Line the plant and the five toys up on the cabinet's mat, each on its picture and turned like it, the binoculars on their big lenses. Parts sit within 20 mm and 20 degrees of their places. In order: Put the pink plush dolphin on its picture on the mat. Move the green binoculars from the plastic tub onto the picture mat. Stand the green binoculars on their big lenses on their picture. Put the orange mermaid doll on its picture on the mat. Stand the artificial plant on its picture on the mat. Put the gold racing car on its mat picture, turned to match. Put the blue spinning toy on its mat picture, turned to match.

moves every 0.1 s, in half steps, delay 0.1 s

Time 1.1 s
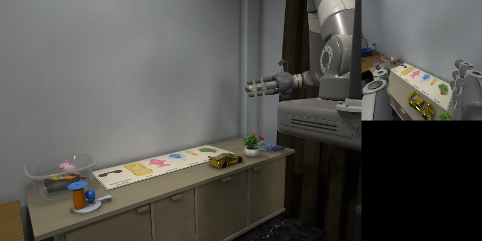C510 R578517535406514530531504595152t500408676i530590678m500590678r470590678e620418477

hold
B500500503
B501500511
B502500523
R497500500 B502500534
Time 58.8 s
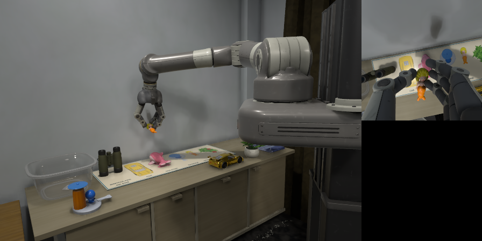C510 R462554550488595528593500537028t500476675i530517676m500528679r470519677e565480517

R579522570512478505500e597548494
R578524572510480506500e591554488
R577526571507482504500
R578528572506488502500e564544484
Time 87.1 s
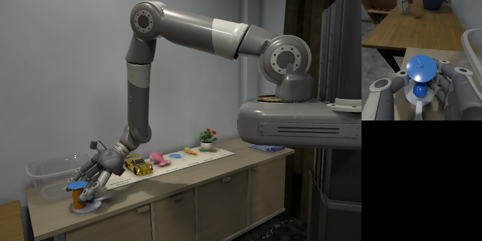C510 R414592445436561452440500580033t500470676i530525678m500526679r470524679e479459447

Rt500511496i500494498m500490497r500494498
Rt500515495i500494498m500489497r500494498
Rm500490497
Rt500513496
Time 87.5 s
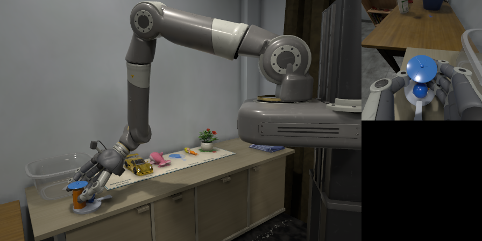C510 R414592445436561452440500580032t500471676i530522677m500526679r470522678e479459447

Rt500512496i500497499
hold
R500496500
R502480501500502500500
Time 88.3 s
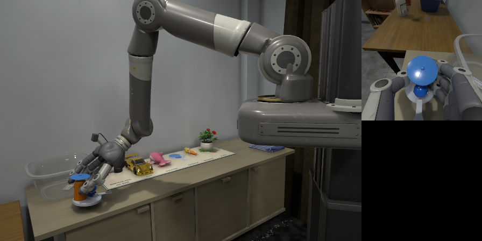C510 R416585448434561455443500582031t500472675i530521677m500526679r470521677e482452446

R553460579500524500500t500515495i500496499m500487496r500495498
R556468585500528500500t500517495m500486496
R556472585500530500500
R556476585500534500500i500496499m500485495
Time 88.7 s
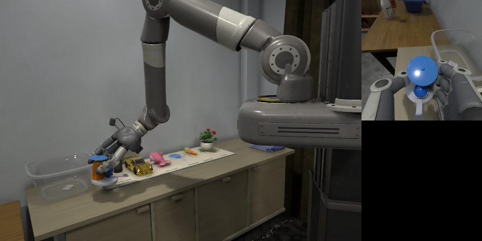C510 R427575466427561468460499591031t500472675i530521677m500526679r470520677e489442450

R556478585500536500500r500494498
R556482582500536500500
R553484579500538500500
R552488578500538500500
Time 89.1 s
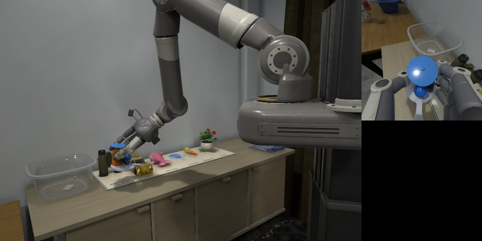C510 R440570485421561489485499599031t500472675i530520677m500526679r470521677e495437455

R549488576500538500500
R549488576500538500500
R549490576500538500500
R547492577500538500500
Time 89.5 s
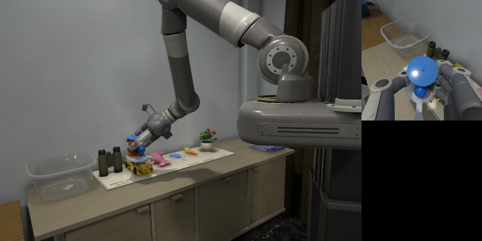C510 R451567503421561512515500599031t500472675i530520677m500526679r470521677e498434457

R547494577501538498500
R548496580501538498500
R546498581500538500500
R548502586500538500500
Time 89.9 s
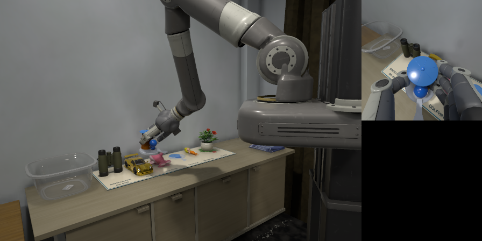C510 R462566521428561534542500591031t500472675i530520677m500526679r470521677e499434458

R550504590501538498500
R546508591501536498500
R544514593502532501500e495528530
R544522593500530500500t500516494i500498500m500484495r500495499e497534537
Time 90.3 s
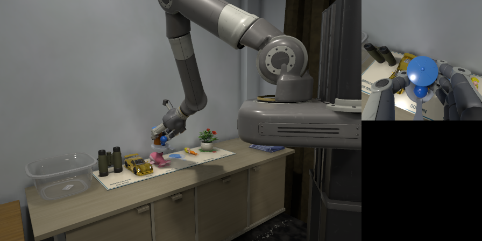C510 R473567541440561552566500575031t500472675i530520677m500526679r470521677e498438462

R543526594501528498500e496538539
R540530592501522498500
R537534589500518500500
R535540582500512500500
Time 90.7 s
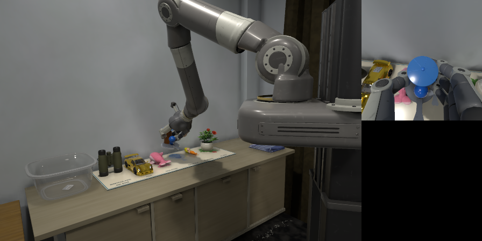C510 R483573562452561563580500560031t500472675i530521677m500526679r470520678e498446471

R531548566
R517554536
R502556510501500498500
R497546497e491542511
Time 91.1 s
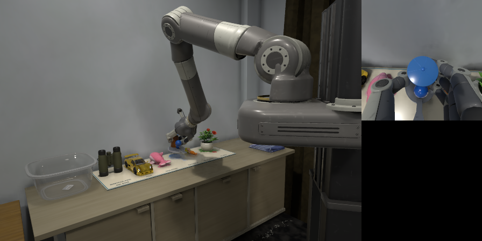C510 R490583577455561565583501556031t500472675i530521677m500526679r470520678e500458482

R497532497
R501516498
hold
R501506496
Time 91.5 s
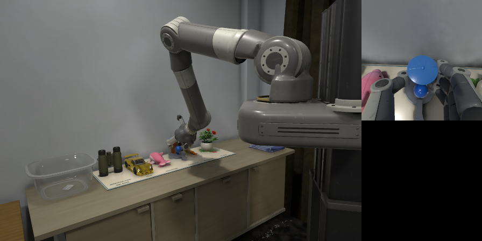C510 R489590577455560566583500556031t500472675i530521678m500526679r470521677e498464483

hold
hold
Rt500512496m500488496r500496499
R501504496t500504499i500499500m500496499r500499500
R501502496t500499500i500501500m500501500r500501500
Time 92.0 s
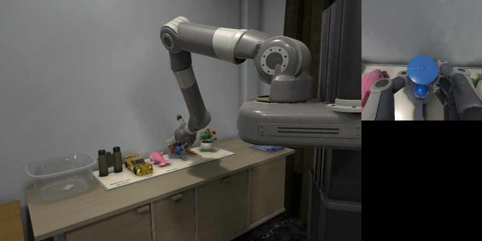C510 R489590577456561566583500556031t500472675i530521678m500526679r470521678e498464483

Rt500498500i500502500m500502500r500502500
R501500496t500497500i500504500m500503500r500504500
R503498497t500496500i500505500m500504500r500505500
R501496498t500488500i500513500m500511499r500515500
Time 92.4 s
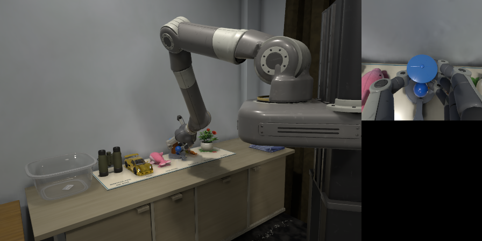C510 R490590576456561566583500556036t500469676i530523678m500529679r470523678e498464483

R501494498t500481500i500522500m500518499r500522500
R502486494t500475500i500519501m500523499r500525501
R506476490t500479500i500523500m500520500r500523500
R511458481t500487500
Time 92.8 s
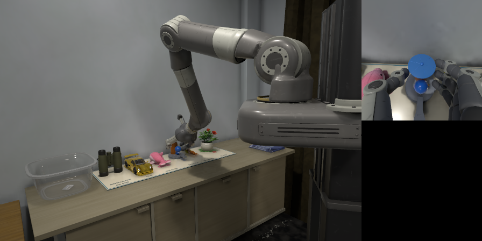C510 R490589576456561566583500556070t500453676i530543678m500546678r470543678e498463483

R516444475
R524434468
R527430462
R528432458e527426471
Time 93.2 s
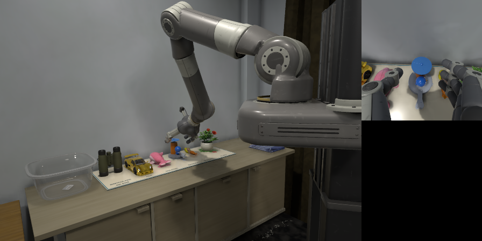C510 R494577570456561566583500556094t500441676i530558678m500558678r470558678e500451478

R527434460
R524444465
R518456473
R510476485
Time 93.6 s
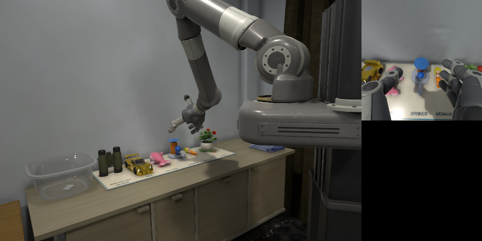C510 R500563561456561566583500556094t500440676i530558678m500558678r470558678e506436471

hold
hold
R500500503
hold
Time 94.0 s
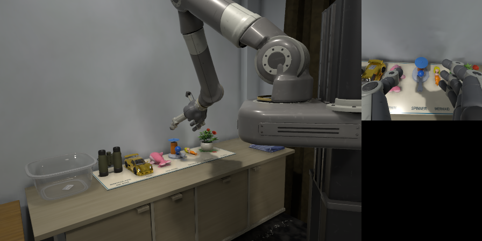C510 R501560559456561566583500556094t500440676i530558678m500558678r470558678e507433469

hold
hold
hold
hold
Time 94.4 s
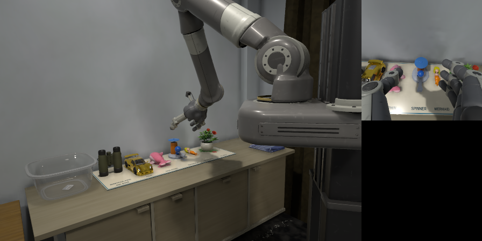C510 R501560559456561566583500556094t500440676i530558678m500558678r470558678e507433469

hold
hold
hold
hold
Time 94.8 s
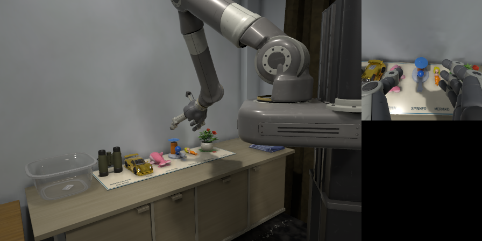C510 R501560560456561566583500556094t500440676i530558678m500558678r470558678e507433469

done
